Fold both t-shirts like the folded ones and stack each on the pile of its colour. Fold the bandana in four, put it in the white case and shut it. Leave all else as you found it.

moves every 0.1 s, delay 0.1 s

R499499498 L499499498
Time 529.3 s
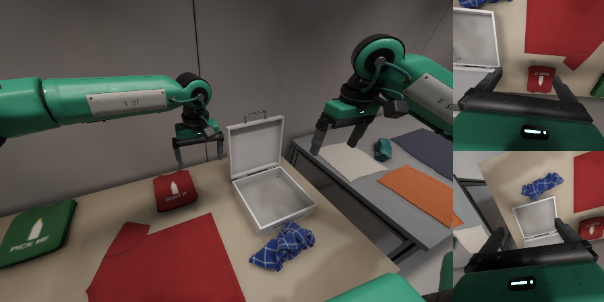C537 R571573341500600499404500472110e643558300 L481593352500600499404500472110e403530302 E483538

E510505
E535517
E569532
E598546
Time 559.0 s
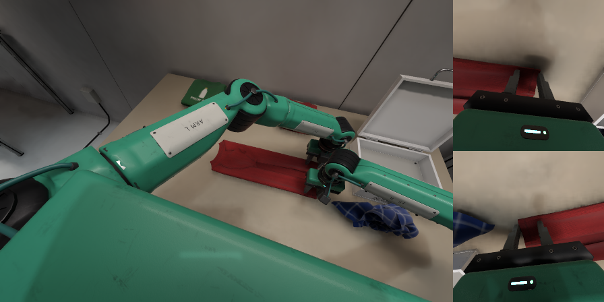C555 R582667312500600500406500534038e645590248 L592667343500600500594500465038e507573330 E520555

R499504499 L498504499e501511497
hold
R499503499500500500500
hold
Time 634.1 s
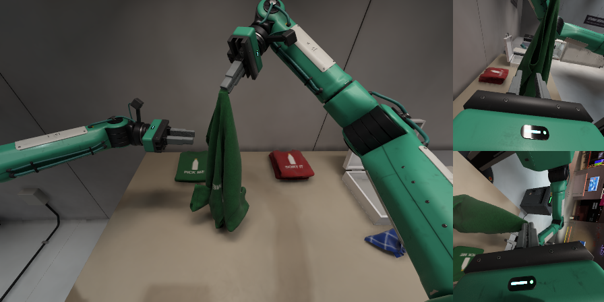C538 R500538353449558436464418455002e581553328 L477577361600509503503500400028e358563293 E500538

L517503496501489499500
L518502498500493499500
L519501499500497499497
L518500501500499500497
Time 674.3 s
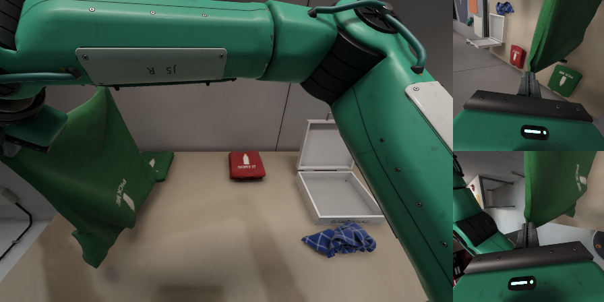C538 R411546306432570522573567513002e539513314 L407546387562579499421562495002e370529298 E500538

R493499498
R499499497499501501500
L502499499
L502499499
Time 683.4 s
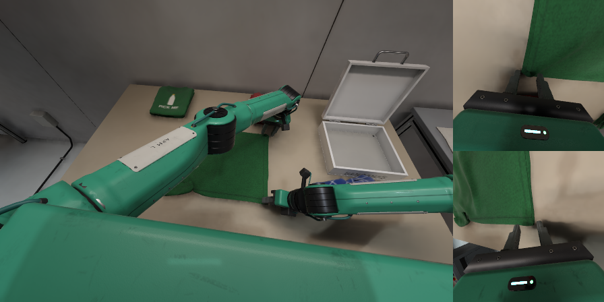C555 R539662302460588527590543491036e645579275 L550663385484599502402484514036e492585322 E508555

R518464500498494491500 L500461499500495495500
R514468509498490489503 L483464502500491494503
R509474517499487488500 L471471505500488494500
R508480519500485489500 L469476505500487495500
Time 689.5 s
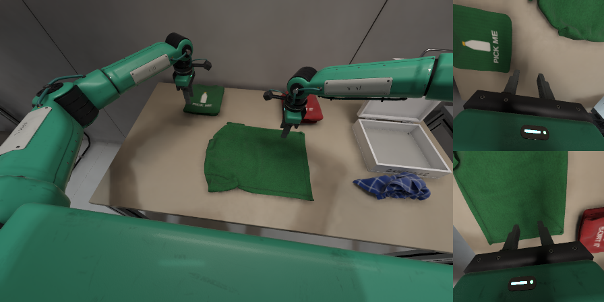C555 R556635362500600499515500599039e619540305 L462629406500600500485500401039e401576334 E508555

R491499495500500501500 L504500499500496500500
R481499491500500502500 L509501500500492500500
R470500487501500503500 L515503500500487500500
R463501484501500503500 L518504500500484500500
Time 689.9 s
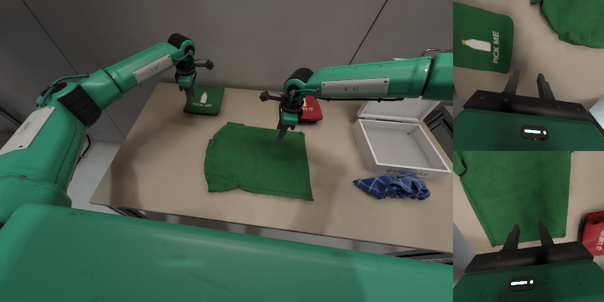C555 R551635360498600500515501599039e618540306 L464630406500600500493500400039e403577335 E508555

R460502482501500504500 L519506500501482500500
R461503482501500504500 L519506501501482500500
R463504483501500504500e482504511 L520507500500482500500
R464504483500499503500e481503511 L520507500500482500497
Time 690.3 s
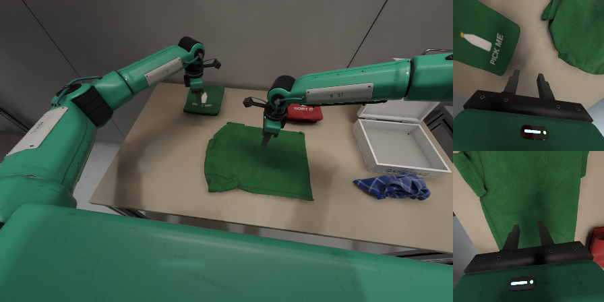C555 R535636353493600501515500599039e613541309 L473633406500600500519500402039e409579336 E508555

R466504483500500503500e480505511 L519508500500482500500
R467504483500500503500e481505510 L518508499500482500500
R468504483501500503500 L519508499501481500500
R470505483501500503500 L519509499501481500500
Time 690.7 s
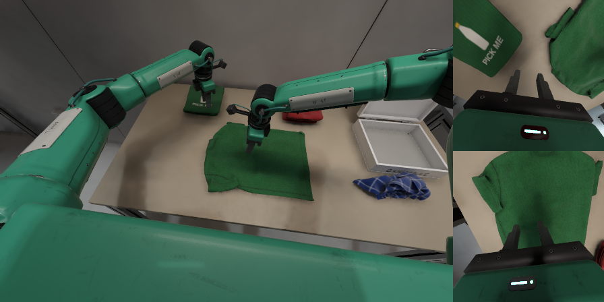C555 R520638347489599501515500599039e604542314 L481637407500600499545500411036e416581338 E508555

R472506483 L518509499500482500500
R474506484500500502500 L518509499500482500500
R475507484500500502500 L518510499501482500500
R477507484500500502500 L518511498501482500500
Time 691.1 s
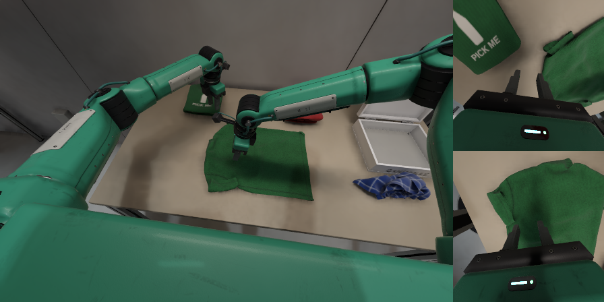C555 R508641340487599502515500599039e597544317 L488641407500600500568500426036e423583339 E508555

R478508484 L517511498500482500500
R479509484500500502500 L517512498500482500500
R480511484 L518513498501482500500
R481512485501500501500 L518513498501482500497
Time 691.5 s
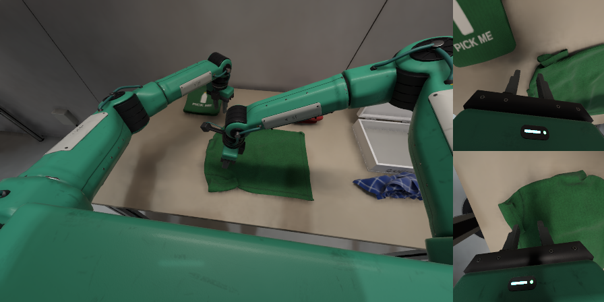C555 R499645334484599502515500599039e590547320 L496647406500600500585500447036e431586339 E508555

R482512485501500501500e481508505 L517514497500482499500
R483512485 L515515497500482500500
R485512487 L514514498500484500500
R489511489 L514511498501486500500
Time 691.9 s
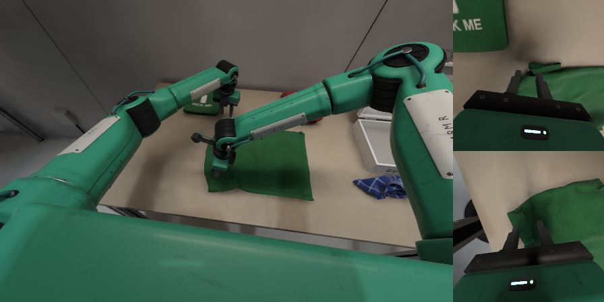C555 R491651328483599503515500599039e582551322 L503653406500600500596500471033e438589338 E508555

R492508491500500501500 L510508498501489500500
R495505494 L507506498500493500500
R498502496 L503503498500496500500
L501500498
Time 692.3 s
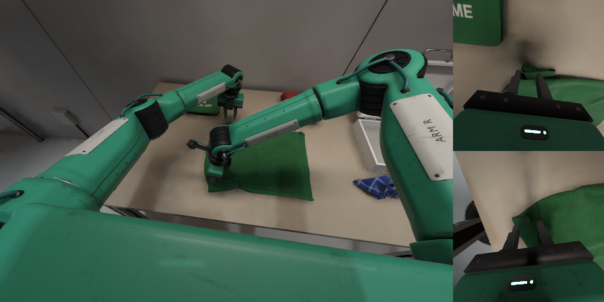C555 R488654326483598503515500599039e578554323 L507657406500600500599500485033e443591337 E508555

hold
hold
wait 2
R500503498500500499500 L499502497
R500508497 L498505496500500500503
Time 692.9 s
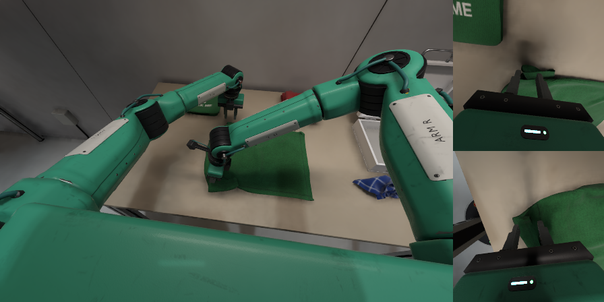C555 R488654325483598503515500599039e578554323 L507657405500600500599500486033e443591337 E508555

R500513496500499498500 L497510494
R500515496500499498500 L497512494
R500517497500500498500 L497515495
R500517498 L498516496
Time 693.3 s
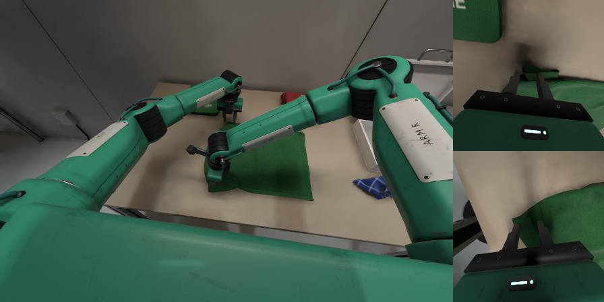C555 R488660324485599502514500599039e576557324 L506662404500600500599500486036e442593336 E508555

R501516498 L499515497
R501513498500500500500 L500513498
R500509499e497506500 L500509499
R500506499e497504500 L500506499
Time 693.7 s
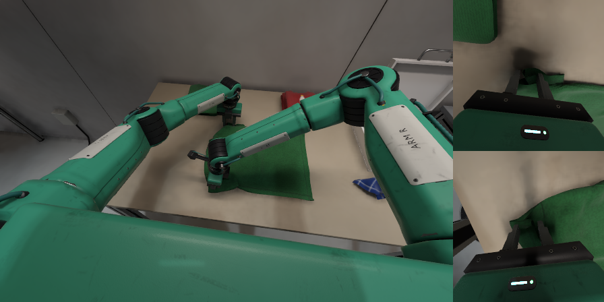C555 R488667324486599502514500599039e574562324 L505669403500600500599500486036e443596335 E508555

Re499502500 L500505499
hold
hold
hold
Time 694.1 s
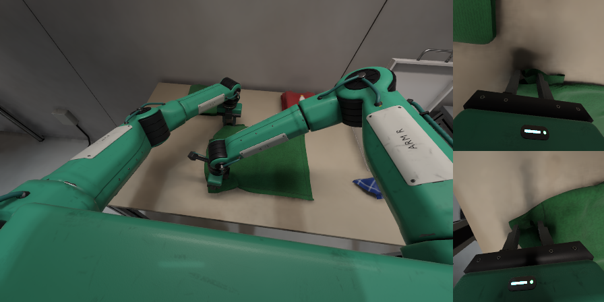C555 R488668324486599502514500599039e573563324 L505669404501600500599499486036e444596335 E508555

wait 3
R500500499500500500496 L500504498501500501495
R500500498500500500491 L500504498501500501491
R500500497
R500499497500500500495 L498504498500500501495
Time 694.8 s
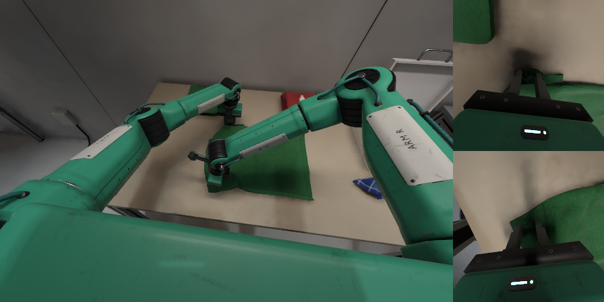C555 R488668324486599502514500599030e573563324 L506669404501600500599499485027e444596335 E508555

R500499497
R500499498500500500495 L499504498500500501496
R500499498
R500499498500500500495 L499504498500500501495
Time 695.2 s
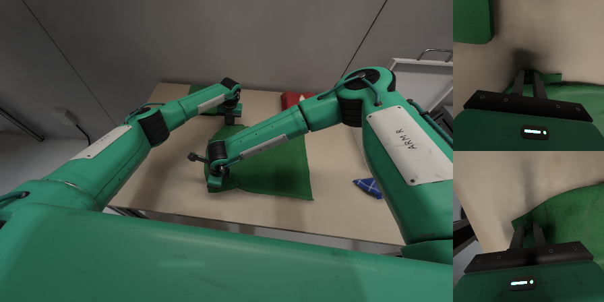C555 R488668323486599502514500599020e573563324 L506669404501600500599499485019e443597335 E508555

R500500498
R500500498500500500495 L499504498500500501495
R500500497
R500499497500500500497 L498504498500500501497
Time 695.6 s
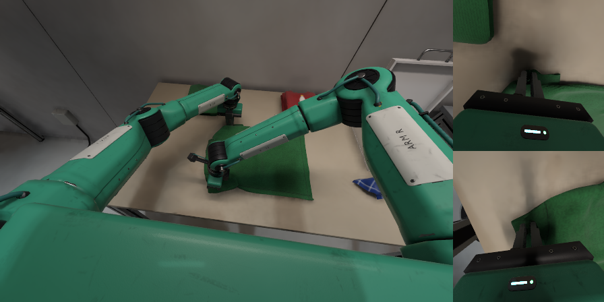C555 R488668323486599502514500599011e573563324 L506669404501600500599499485010e444596335 E508555

hold
R499499498500500500495 L499504498
hold
R500500497
